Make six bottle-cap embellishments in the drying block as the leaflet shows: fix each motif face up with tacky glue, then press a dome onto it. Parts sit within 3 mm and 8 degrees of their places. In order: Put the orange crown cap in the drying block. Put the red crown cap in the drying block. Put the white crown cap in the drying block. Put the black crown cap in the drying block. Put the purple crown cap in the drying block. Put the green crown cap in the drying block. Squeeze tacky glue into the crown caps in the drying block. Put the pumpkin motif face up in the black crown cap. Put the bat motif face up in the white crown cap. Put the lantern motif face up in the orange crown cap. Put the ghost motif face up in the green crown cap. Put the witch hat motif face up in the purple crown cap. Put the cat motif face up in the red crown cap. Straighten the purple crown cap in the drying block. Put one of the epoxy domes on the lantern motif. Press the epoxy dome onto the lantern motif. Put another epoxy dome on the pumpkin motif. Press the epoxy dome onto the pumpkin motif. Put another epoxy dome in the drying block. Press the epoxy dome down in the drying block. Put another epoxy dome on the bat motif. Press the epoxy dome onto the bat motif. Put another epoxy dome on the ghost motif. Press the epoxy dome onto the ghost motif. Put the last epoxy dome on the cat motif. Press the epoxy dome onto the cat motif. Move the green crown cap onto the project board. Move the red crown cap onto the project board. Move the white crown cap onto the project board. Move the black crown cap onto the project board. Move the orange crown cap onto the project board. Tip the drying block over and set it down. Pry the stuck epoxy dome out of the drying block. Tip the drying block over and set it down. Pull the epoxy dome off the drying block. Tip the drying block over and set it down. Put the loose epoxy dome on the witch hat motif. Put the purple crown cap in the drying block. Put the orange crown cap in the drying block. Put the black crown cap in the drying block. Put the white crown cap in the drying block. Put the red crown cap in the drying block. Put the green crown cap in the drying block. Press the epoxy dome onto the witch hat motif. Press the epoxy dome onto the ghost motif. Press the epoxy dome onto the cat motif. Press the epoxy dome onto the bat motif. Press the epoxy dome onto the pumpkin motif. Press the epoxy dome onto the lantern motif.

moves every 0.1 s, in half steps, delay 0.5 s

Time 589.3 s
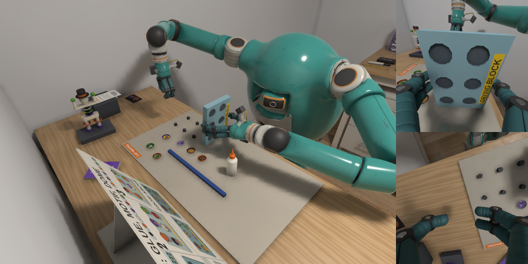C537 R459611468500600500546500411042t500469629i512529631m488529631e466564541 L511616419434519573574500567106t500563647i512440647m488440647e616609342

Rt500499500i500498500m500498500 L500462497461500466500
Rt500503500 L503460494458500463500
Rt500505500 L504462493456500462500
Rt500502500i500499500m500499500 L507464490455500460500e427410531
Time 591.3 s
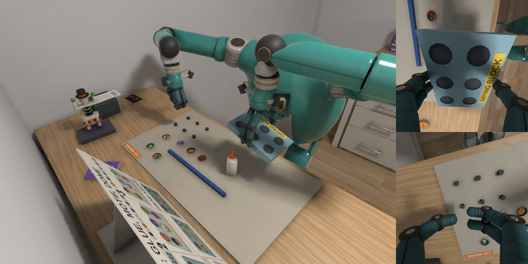C537 R476619448500600500554500416015t500483629i512516631m488516630e458571516 L544603382500600500574500567106t500563646i512440647m488440647e612554344

R575534414500488500500 L546498448
R556524437499492501500 L533496465
R536514462497496500500 L518494481
R515506484 L507494493
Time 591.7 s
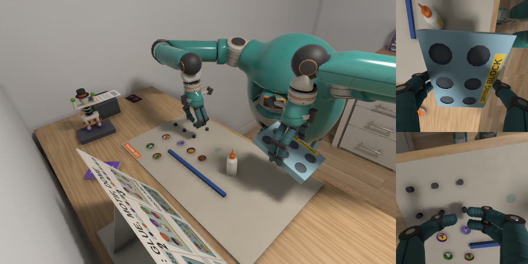C537 R495627426500600500561500421015t500484629i512516631m488516630e459578488 L560605365500600500574500567106t500563646i512440647m488440647e634557345

R504502496
hold
R499500501500498500500
R499500501
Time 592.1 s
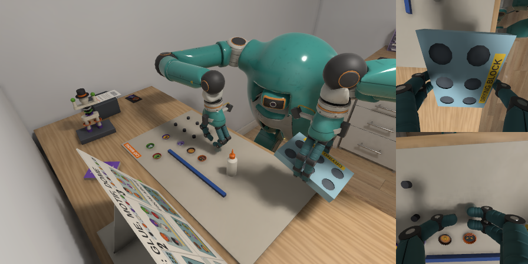C537 R508633411500600501566501425015t500484629i512516631m488516630e465581471 L569605355500600500574500567106t500563646i512440647m488440647e643558348

hold
hold
hold
R500512503501500501500t500496500i500503500m500503500
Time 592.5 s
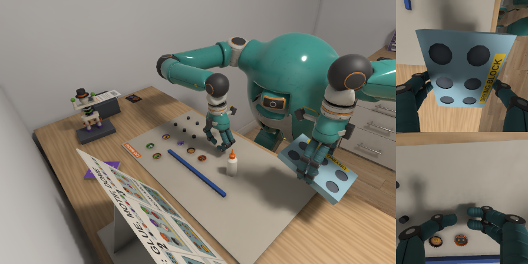C537 R510634408500600500567500426015t500484629i512516631m488516630e466582469 L570605354500600500574500567106t500563646i512440647m488440647e644558348

R500524506503500503500
R500524503
R500516500
R500514500
R501516501
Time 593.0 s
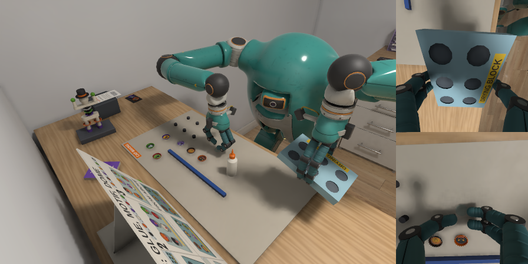C537 R510634408500600500567500426015t500483629i512516631m488516630e466583468 L570605354500600500574500567106t500563646i512440647m488440647e644558348

hold
R500510503i500501501m500501501
hold
Rt500501501m500502502
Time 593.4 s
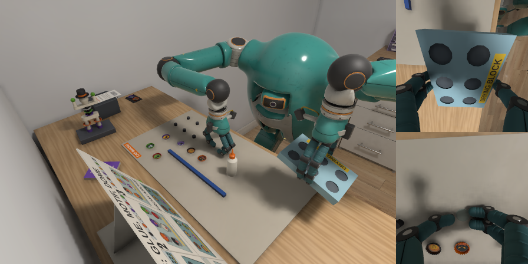C537 R510639409499600501567502426022t500480629i512519631m488519630e467585468 L570605354500600500574500567106t500563646i512440647m488440647e644558348

Rt500505501i500497502m500498502
R500512503i500496501m500497501
Rm500496501
R499514504t500501499i500499500m500499500
Rt500502498i500498499m500498499
hold
